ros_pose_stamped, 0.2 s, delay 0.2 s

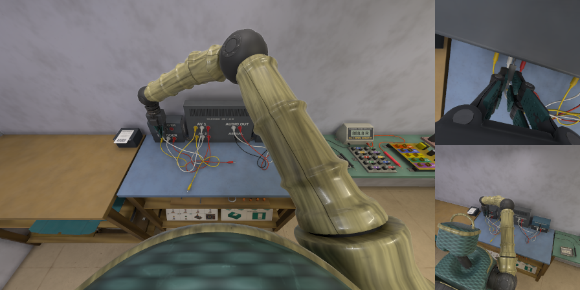R 761 310 129, 6 0 -100, 0 -100 0, 11. Base. Head 0 46. Camera 132 0 678, 70 0 -72, 0 -100 0
pose: {position: {x: 0.7607, y: 0.3102, z: 0.1293}, orientation: {x: 1.000, y: 0.001, z: 0.029, w: 0.000}}
gripper: {position: 0.0107}
base: {forward: 0.0000, left: 0.0000, turn_left: 0.000}
head: {pan: -0.003, tilt: 0.801}

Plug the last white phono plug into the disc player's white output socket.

pose: {position: {x: 0.7649, y: 0.3115, z: 0.1306}, orientation: {x: 1.000, y: 0.001, z: 0.031, w: 0.000}}
gripper: {position: 0.0000}
